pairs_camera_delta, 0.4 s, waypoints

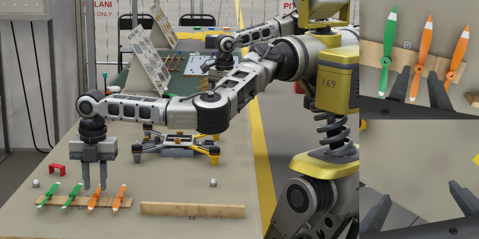R 155 -63 2076, -1 96 29, -71 -21 67, 96. L -210 163 1461, 0 96 28, 100 2 -8, 30. Base. Camera 619, 0 -96 -28

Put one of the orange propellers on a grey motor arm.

R: position x=+0 y=+0 z=+0 | L: position x=+0 y=+20 z=+6 rotation rx=+0.1 ry=+0.0 rz=+0.1 | base forward=+0 left=+0 turn_left=+0.0
